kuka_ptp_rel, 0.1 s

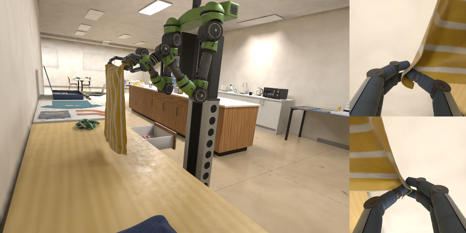R joints -14 0 141 -11 -97 10, 574 -152 1354, 100 -1 -9, 9 0 100, 0, tips 0 -5 142, 12 5 145, -12 3 144. L joints -14 0 140 -10 -96 9, 576 149 1354, 100 -1 -8, -8 0 -100, 0, tips 0 3 141, 12 -4 144, -12 -6 144. Torso joints 835. Base. Camera 908 1159 1309, -54 -82 -21, -84 54 7

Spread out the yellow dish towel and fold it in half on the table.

SET_base({forward -30.0, left 10.9, turn_left -0.06})
